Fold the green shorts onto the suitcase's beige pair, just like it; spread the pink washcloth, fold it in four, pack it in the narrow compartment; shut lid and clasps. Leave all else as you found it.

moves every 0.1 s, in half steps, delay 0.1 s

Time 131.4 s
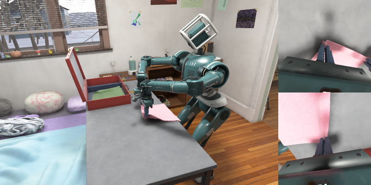C524 R499662548499600500404498472005e512598622 L505661501499600500472500596004e570594460

R452512488502500499500 L451514491
R455512489502500499500 L454514492
R457512490 L456516491500500500500
R460512490 L460516490
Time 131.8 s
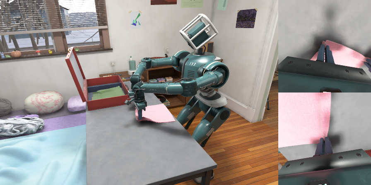C524 R489664545500600500404500472005e513601616 L495664498500600500472500596004e563598467

R463512491 L461516492
R465512490 L464516493
R466512492 L466514492
R467512491 L468514493
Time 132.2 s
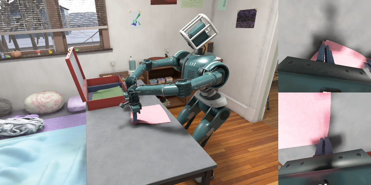C524 R481667543500600500404500472005e514603611 L487668496500600500472500596004e558601473

R471510493 L471514493
R482508496 L482508496
L493502499
hold
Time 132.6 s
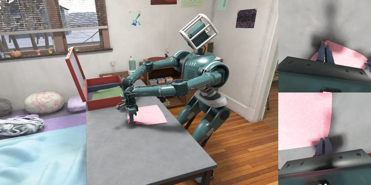C524 R476669542500600500404500472005e515605606 L482670495500600500472500596004e554603478

R500500500
hold
hold
L499500498
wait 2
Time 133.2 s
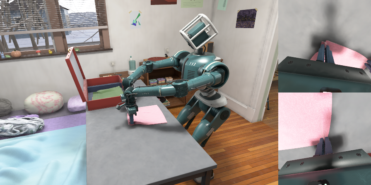C524 R476669542500600500404500472005e515605606 L482670495500600500472500596004e554603478

hold
R500504500 L500506500e497498502
R499508498500500500506e501500495 L500510500500500500510e498498501
R497508499 L500506496500500500507
R495506499500500500515 L501504493502502499512
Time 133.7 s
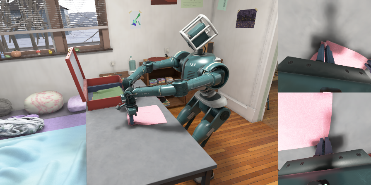C524 R476669542500600500404500472007e515605605 L482670495500600500472500596010e554603479

R489504497 L503504489
R486502496500500500513 L504502486500500500517
R484502496 L503502485
R485502497500500500513 L503502485500500500513
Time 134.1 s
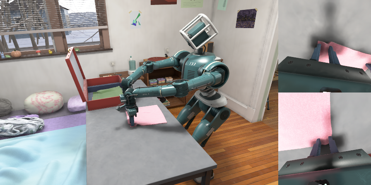C524 R474670542500600500404500472026e516605603 L483671494500600500473500596026e555603477

R486502496 L504502486
R492500498 L503500489
R495488499 L502488492
R497474499 L501474495
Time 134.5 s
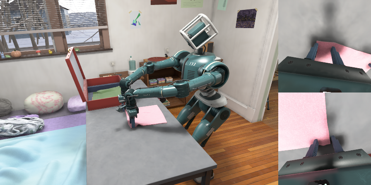C524 R471670541500600500404500473044e517606600 L483671491500600500473500596043e556603476

R499462498 L501460497
R500460500 L502458499500496500500
R500470500500500500503 L502468499500484500503
R502478499500502500500 L503478498500472500500
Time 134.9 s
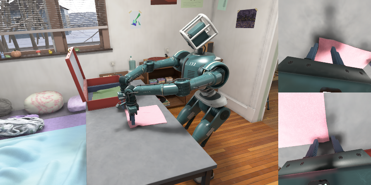C524 R471664541499600500404499473044e517602600 L484665490500600500472500596044e557600475

R505484501 L506482499499466498500e505480497
R506486503 L509484500499464498500e504482495
R509486504500502500500 L509484500500464500500
R510484501500504500503 L511486499500464500503
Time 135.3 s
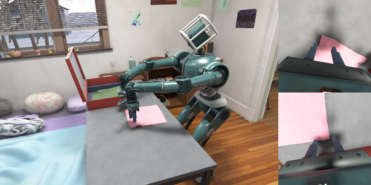C524 R472659541500600500404499473047e517600602 L485659489500600500450500587047e558597474

R513488502 L513486499500462500500
R515488505 L514486501500464500500
R517488506500502500500 L516488500500464500500
R519490505500502500503 L517490502500464500503
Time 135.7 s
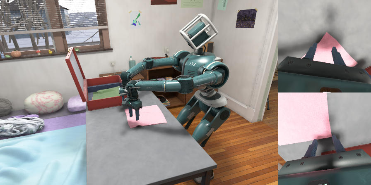C524 R475656542499600500403499475050e516598605 L488656489500600500429500570050e560595471

R521490504 L519490501500464500500
R524490505499502498500 L520490503500464500500e513486486
R525492507 L523490503500464500500e514486485
R527494507500502500503 L524490502500464500503e516486484
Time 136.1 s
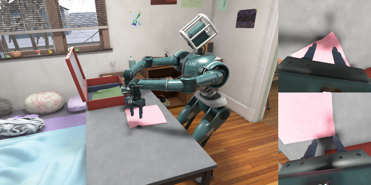C524 R479654543500600500403500476053e514596610 L492654490500600500413500549053e563593467

R529494507502502499500 L526494501502464499500
R532492507502504499500 L527494503500464500500
R532494507 L528494505500464500500
R533496509500502500503 L530494504500464500503
